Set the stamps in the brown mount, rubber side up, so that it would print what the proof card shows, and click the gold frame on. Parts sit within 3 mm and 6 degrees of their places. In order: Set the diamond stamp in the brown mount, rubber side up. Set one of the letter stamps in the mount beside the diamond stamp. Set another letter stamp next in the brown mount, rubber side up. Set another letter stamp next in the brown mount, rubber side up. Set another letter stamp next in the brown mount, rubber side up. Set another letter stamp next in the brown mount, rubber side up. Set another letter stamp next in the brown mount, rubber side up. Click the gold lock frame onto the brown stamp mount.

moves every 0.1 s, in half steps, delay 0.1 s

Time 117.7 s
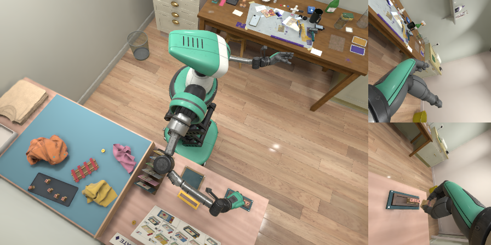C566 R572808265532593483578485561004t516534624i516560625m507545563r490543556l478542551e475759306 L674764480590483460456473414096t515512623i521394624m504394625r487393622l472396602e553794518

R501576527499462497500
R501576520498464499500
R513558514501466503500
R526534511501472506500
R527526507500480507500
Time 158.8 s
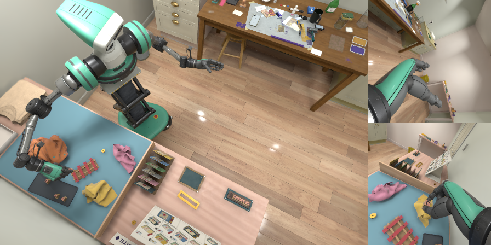C566 R343780304524596513586485451005t516532624i516559625m507545563r490543556l478542551e293755386 L551764462567483428426473438096t515512623i521394624m504394625r487393622l472396602e454794544

B509503502
B512503503
B515504504
Rt503517494 B518505504
B520506505
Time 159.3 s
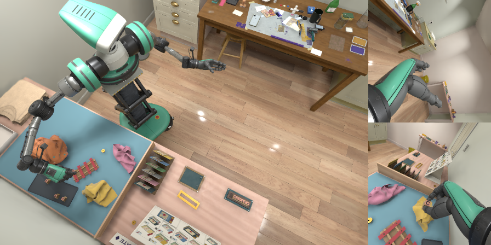C566 R349780301524596513586485452005t516532624i516559625m507545563r490543556l478542551e299755383 L556764461568482429427473437096t515512623i521394624m504394625r487393622l472396602e458794542

B523507506
B526507507
B529508507
B531509508
B533510508
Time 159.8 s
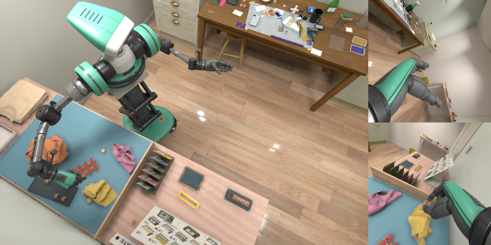C566 R364780294523596514587485454005t517532624i516559625m507545563r490543556l478542551e312755374 L567764458569482430428473436096t515512623i521394624m504394625r487393622l472396602e468794537

B535510509
B538511509
B540512510
B542512510
B543512511
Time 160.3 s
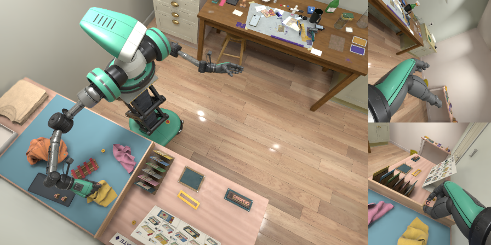C566 R387780283523596515589485457005t517532624i516559625m507545563r490543556l478542551e333755362 L585764454572482432430473434096t515512623i521394624m504394625r487393622l472396602e483794529

B545513511
B546514512
B548514512
B549514512
B549515512
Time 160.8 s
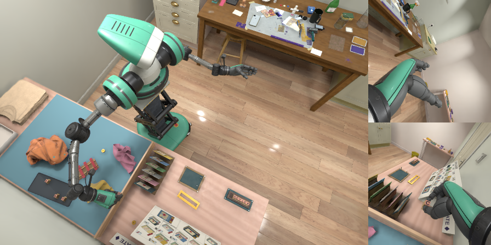C566 R417780271522596516591485460005t517532624i516559625m507545563r490543556l478542551e359755348 L608764450574483435433473431096t515512623i521394624m504394625r487393622l472396602e503794521

B550515513
B551515513
B551515513
B551515512
B551515512
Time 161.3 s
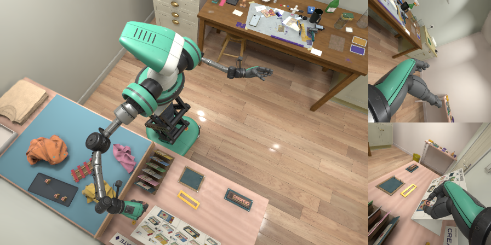C566 R451780259521596517592486465005t517532624i516559625m507545563r490543556l478542551e390755333 L633764447577483439437473428096t515512623i521394624m504394625r487393622l472396602e525794513

B551515513
B551515513
B550514513
B549514512
B548514512
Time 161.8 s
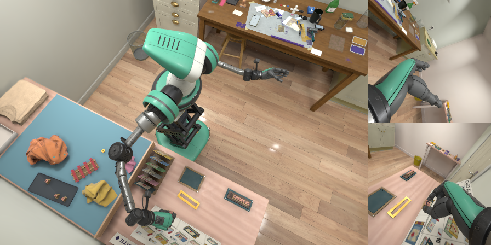C566 R486780248521596518594486469005t517532624i516559625m507545563r490543556l478542551e421755319 L659764445580483443440473425096t515512623i521394624m504394625r487393622l472396602e547794506

B548514512
B546514512
B545513511
B543513510
B541512510
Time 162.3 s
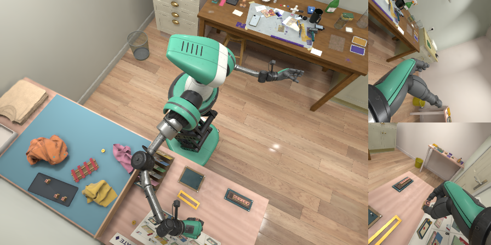C566 R518780240520596519595486473005t517532624i516559625m507545563r490543556l478542551e450755308 L682764444583483446444473422096t515512623i521394624m504394625r487393622l472396602e568794500

B539511510
B538511510
Rt501517494 B536510509
B533510508
B530509507
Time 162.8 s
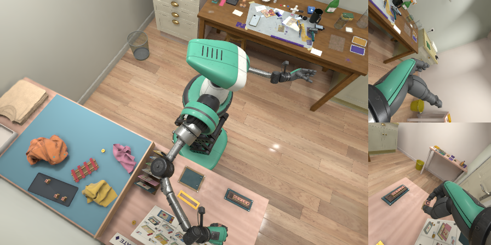C566 R545780234519596519596486477005t517532624i516559625m507545563r490543556l478542551e475755300 L702764444584483449446473420096t515512623i521394624m504394625r487393622l472396602e586794496

B528508507
B526507507
B523507506
B520506505
B517505504
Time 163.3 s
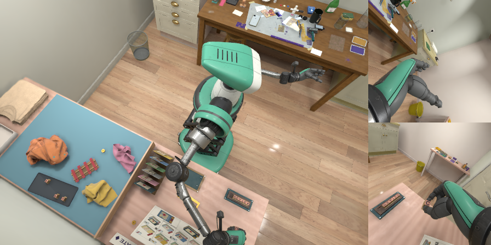C566 R564780231519596520597486479005t516532624i516559625m507545563r490543556l478542551e492755295 L716764444586483451448473419096t515512623i521394624m504394625r487393622l472396602e598794493

B514504503
B511503503
B508502502
B506501501
hold
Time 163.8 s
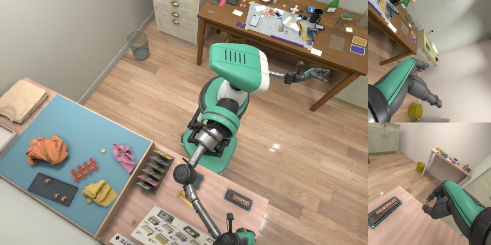C566 R574780230518596520597486480005t516532624i516559625m507545563r490543556l478542551e501755292 L722764445586483452449473418096t515512623i521394624m504394625r487393622l472396602e604794492

hold
hold
hold
hold
hold
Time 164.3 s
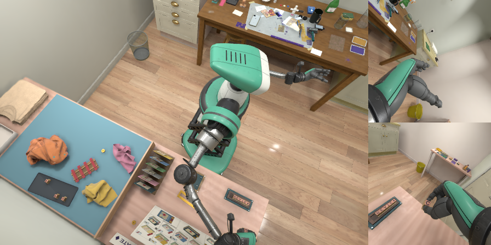C566 R574780229518596520597485480005t516532624i516559625m507545563r490543556l478542551e501755292 L723764444586482452449473418096t515512623i521394624m504394625r487393622l472396602e605794492

R500492510500496500500
R500490522500490500500
R500508534500482500500
R501534547502476501500
R503556556502470501500
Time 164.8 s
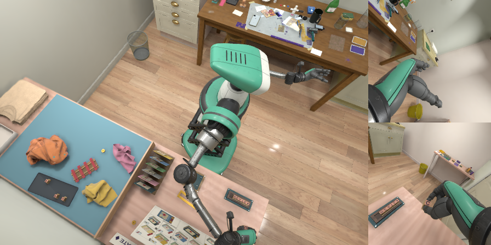C566 R574780234517596521598486487005t516532624i516559625m507545563r490543556l478542551e501756293 L723764444586483452449473418096t515512623i521394624m504394625r487393622l472396602e605794492

R502568560502466501500
R502568557500464500500e493512510
R500566553500462500500
R499562548500462500500
R498558545500464500500
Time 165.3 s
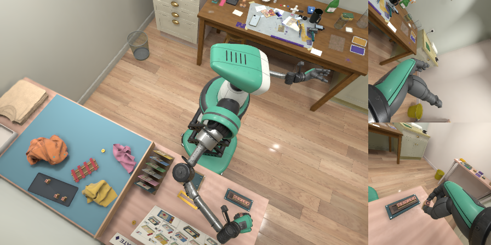C566 R574797249509596526597486518005t516532624i516559625m507545563r490543556l478542551e499760296 L723764444586483452449473418096t515512623i521394624m504394625r487393622l472396602e605794492

R498558542500464500500
R495558543500464500500
R493554541500464500500e507496493
R492550543499464502500e507490490
R493544541499462502500
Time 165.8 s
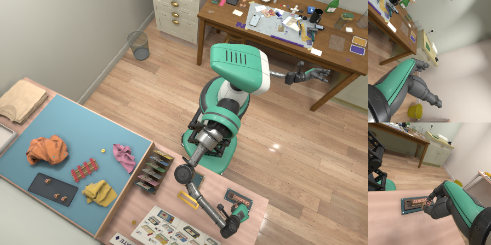C566 R572812260500596527586486549005t516532624i516559625m507545563r490543556l478542551e501761295 L723764444586483452449473418096t515512623i521394624m504394625r487393622l472396602e605794492

R496538541500462500500
R501532537500464500500
R502530536500466500500
R500530532500468500500
R501530527500472500500
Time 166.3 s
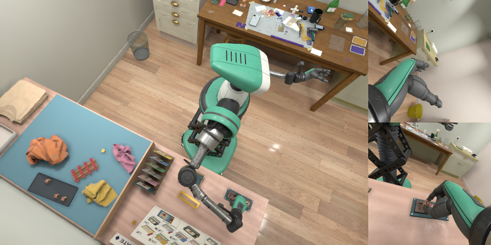C566 R571823271490596525565487575005t516532624i516559625m507545563r490543556l478542551e504759292 L723764444586483453449473418096t515512623i521394624m504394625r487393622l472396602e605794492

R502534518499480502500e519488484
R502536511499488502500
R499524504500494500500
hold
hold
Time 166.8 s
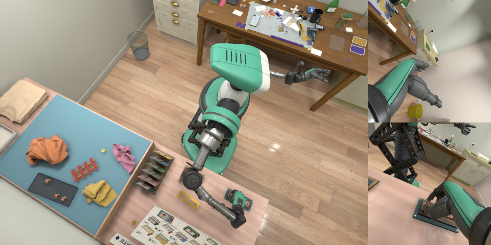C566 R571831275486596523551488585005t516532624i516559625m507545563r490543556l478542551e508758289 L723764444586483452449473418096t515512623i521394624m504394625r487393622l472396602e605794492

hold
R511508498498494499500
R521518498497488498500
R517516497
R507510500
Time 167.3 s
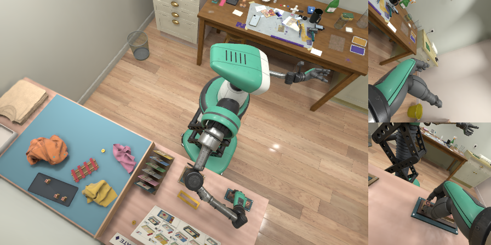C566 R573833275486597521548488587005t516532624i516559625m507545563r490543556l478542551e511760288 L723764445586483453449473418096t515512623i521394624m504394625r487393622l472396602e605794492

R500508500
R500508500
R500506500
hold
hold
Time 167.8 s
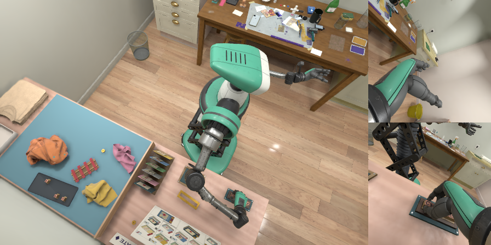C566 R574835275486597521547488588005t516532624i516559625m507545563r490543556l478542551e512762288 L723764444586483452449473418096t515512623i521394624m504394625r487393622l472396602e605794492

R500498500
hold
hold
R500502500
R500504500502498501500t501513496i502488495
R500504500t500504499i500496499
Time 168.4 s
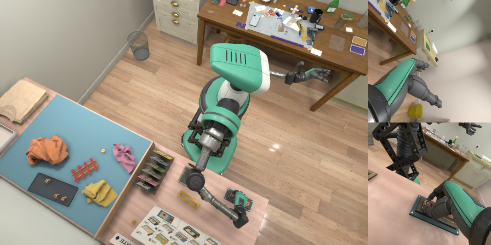C566 R574836275486597521547488588005t516532624i516559625m507545563r490543556l478542551e512762288 L723764444586483452449473418096t515512623i521394624m504394625r487393622l472396602e605794492

Rt500499500i500501500
Rt500499500i500501500
Rt500499500i500502500
Rt500498500i500502500
Rt500497500i499503500
Ri500503500m500500501r500499501l500500501
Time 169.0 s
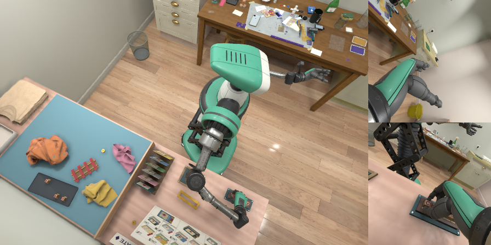C566 R574836275485597521546488588009t516530624i516562625m507545563r490543556l478542551e513763288 L723764444586483452449473418096t515512623i521394624m504394625r487393622l472396602e605794492

Rt500499500i500502500m500498504r500498503l500499504
Rt499500500i499501500m500497506r500497504l501497504
R498496499i499501500m500498508r500499506l500499504
R500484500m500500505r500499504l500500502
R500472500m500501504l501500502
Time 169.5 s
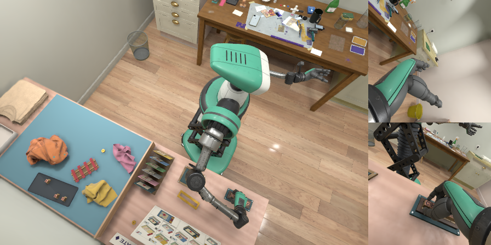C566 R574836275485597521546488588011t515528625i515565625m507542569r490540561l478539555e513763288 L723764444586483452449473418096t515512623i521394624m504394625r487393622l472396602e605794492

R500478500r500500502l501500502
Rm500500502r500500502
Rm499500502r500500502l500500502
Rr500500502
hold
Rt500496501i500506501
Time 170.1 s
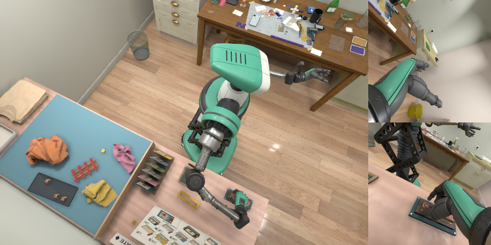C566 R574832274485597521546488588012t515528625i515566625m506543574r490540566l478540559e512760288 L723764444586483452449473418096t515512623i521394624m504394625r487393622l472396602e605794492

Rt499484502i499519502
Rt499471501i499531500
Rt500467498i500529498l501500501
Rt501476496i501520496
hold
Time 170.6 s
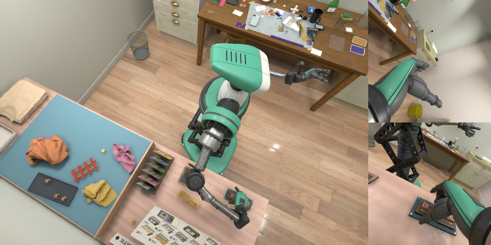C566 R574832275485597521546488588061t515495625i515600625m506543575r490540566l479539559e512760288 L723764444586483452449473418096t515512623i521394624m504394625r487393622l472396602e605794492

hold
hold
R490484498498500499500t500507501i500497501
R479468495497500498500t500513502i500492502
R457470492496500495500t500514500i500489501e464480514
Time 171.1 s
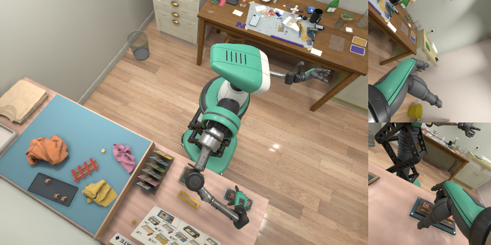C566 R572830274486597520546488588066t515492624i515604624m506543575r490540566l479539560e511759287 L723764444586483452449473418096t515512623i521394624m504394625r487393622l472396602e605794492

R433482488496500495500t500512495i500488499
R407492487493500495500t500511489i500489493
R391498488491502496500t500510485i500487485
R384504492489504495500t501506495i500494496m500500499
R383508497490504493500t500505500i500493496m501500498r500500498l500500498
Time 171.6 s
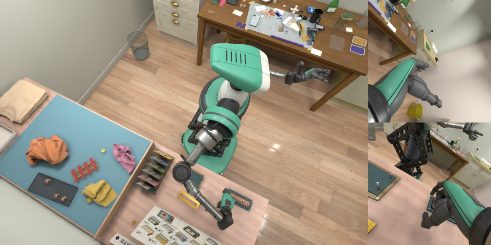C566 R551827270491599514546491588034t516513612i515581615m506543575r490540566l479540560e497760298 L723764444586483452449473418096t515512623i521394624m504394625r487393622l472396602e605794492

R385516501492504494500t500501497i500498495m501500500r500499500l500499500
R386524503491506496500t499503496i500498498m500501500r500500499
R387526502491508496500t500506496i501496501m500500497r500501498l500500498
R390526501492510494500t500498501i500501500m500500501r500501501l500501500
R402524500492508494500t500501501i500497497m500500499r500500499l500501499
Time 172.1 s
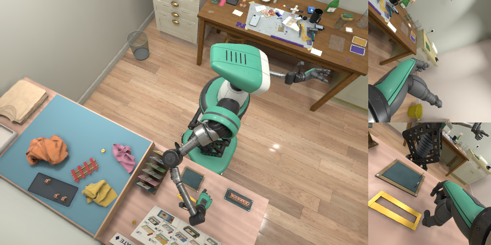C566 R521831270498600506551496586026t515519609i516576614m506543572r490541564l479539558e484764316 L723764444586483452449473418096t515512623i521394624m504394625r487393622l472396602e605794492

R418526499492506497500t500504500i500494496m500500497r500500497l500501498e486496527
R445532498t500508499i501492497m500500497r500500497
R470536498497500501500t500496500i500504500m500500503r500500502l500499502
R488524499t501495497i500506498r500500502
R497508501500500500500t500493499i499508500r500500502
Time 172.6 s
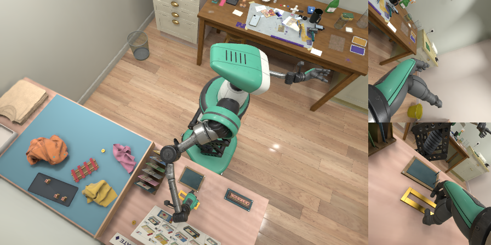C566 R505839269501600501555499584025t515519610i516574610m506543573r490540564l478539558e482765322 L723764444586483452449473418096t515512623i521394624m504394625r487393622l472396602e605794492

Rr500500502
hold
hold
hold
R501510498
R501518498498502499500
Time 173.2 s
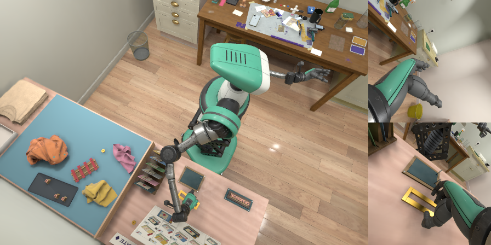C566 R505840269501600501555498584032t516515609i515580610m506544574r490540566l478539559e482765322 L723764444586483452449473418096t515512623i521394624m504394625r487393622l472396602e605794492

R501522498
R500522500
R500520500
R500516500
R500512500
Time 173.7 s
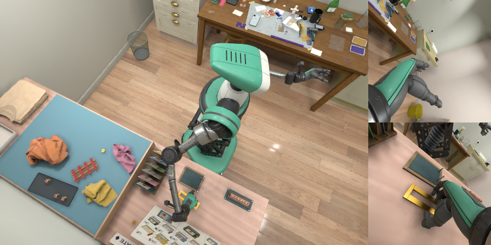C566 R505845269502600500555499583032t516515609i515580610m506544574r490540566l478539559e483768321 L723764444586483452449473418096t515512623i521394624m504394625r487393622l472396602e605794492

R500508500
R500508500
Rt501505498i501495498
hold
Ri501495499
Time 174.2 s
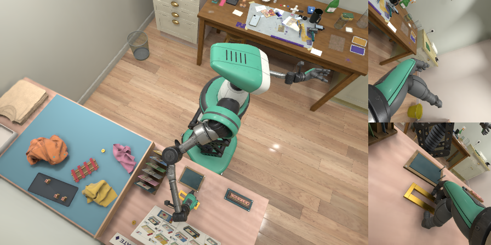C566 R505846269502600500555499583031t516516608i516579609m506544574r490540566l478539559e484768321 L723764445586483452449473418096t515512623i521394624m504394625r487393622l472396602e605794492

Rt500503500i500498500
R500504500t501508499i501494499m500500497r500500497l501501498
Rt501512498i502489497
R500500500t501513497i502488496m500500497r500500497l501501497
R500490500m500500497r500500497
R500476500i501488497m500500497r500500497l500500498
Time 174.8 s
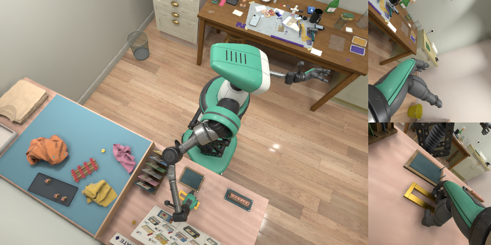C566 R505846269502600500555499583026t516519606i516577607m506544571r490540563l479540557e484768321 L723764445586483452449473418096t515512623i521394624m504394625r487393622l472396602e605794492

R500462500m500500497r500500497l500500498
R499466502
Rm500500497r500500497l500501498
R500496500
Rm500500497r500501498l500501498
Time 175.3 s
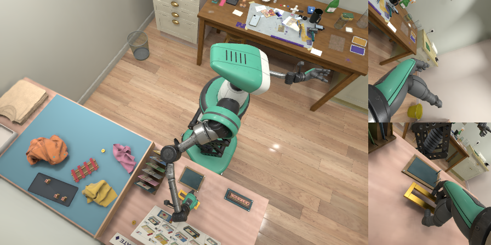C566 R505840269502600500555499583026t516519607i516577607m506544567r490540559l479540554e482766322 L723764445586483452449473418096t515512623i521394624m504394625r487393622l472396602e605794492

hold
R504490501
R513476502502498501500m500501498r499501499l500501499
R532470500502496501500e496488495
R556474500502496501500e502492487
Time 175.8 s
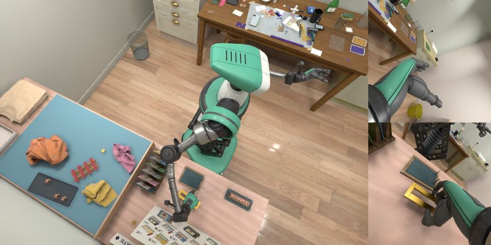C566 R507838269501600501555499584026t516519607i516577607m506544564r490541557l478542552e482766323 L723764444586483452449473418096t515512623i521394624m504394625r487393622l472396602e605794492

R579482499503494502500r500501499e510500478
R597488494503492502500e520504465
R606490491502494501500
R610486486501494498500
R608484488
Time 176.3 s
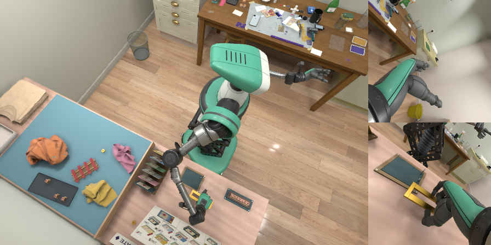C566 R528833268499600503550498586026t516519607i516577607m506545562r490542556l478542551e485766315 L723764444586483453449473418096t515512623i521394624m504394625r487393622l472396602e605794492

R609486490498496499500
R609492498498496499500e536496452
R607496504498496499500e539492451
R608498506e543492452
R609498508497498498500e547486450
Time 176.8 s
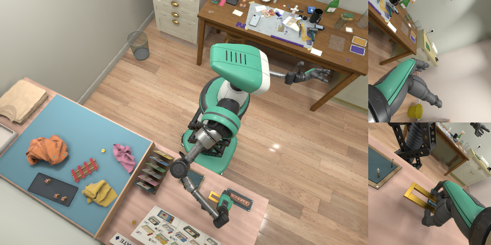C566 R556831267499600502546499589026t516519607i516577607m506545562r490542556l478542551e496766302 L723764444586483453449473418096t515512623i521394624m504394625r487393622l472396602e605794492

R603500506e550486452
R593502503498500496500
R570512500
R543526501
R522526500499500497500
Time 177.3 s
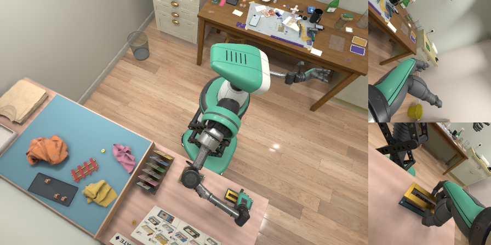C566 R581832268499600500546500589026t516519607i516577607m506545562r490542556l478542551e509763290 L723764444586483453449473418096t515512623i521394624m504394625r487393622l472396602e605794492

R509514501
hold
hold
R497504501498500499500
R498508499497498498500
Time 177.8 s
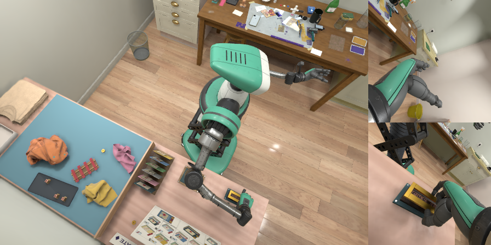C566 R584836269500600500546500589026t516519607i516577607m506545562r490542556l478542551e511765290 L723764444586483452449473418096t515512623i521394624m504394625r487393622l472396602e605794492

R500508500
R500506500
R500504500
R500504500
R500506500
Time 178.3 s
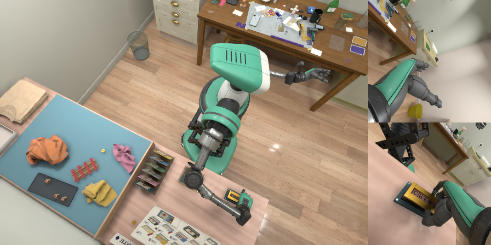C566 R584837268501600499545501589026t516519607i516577607m506545562r490542556l478542551e511766291 L723764444586483452449473418096t515512623i521394624m504394625r487393622l472396602e605794492

R500508500
hold
hold
hold
R500498500499500502500
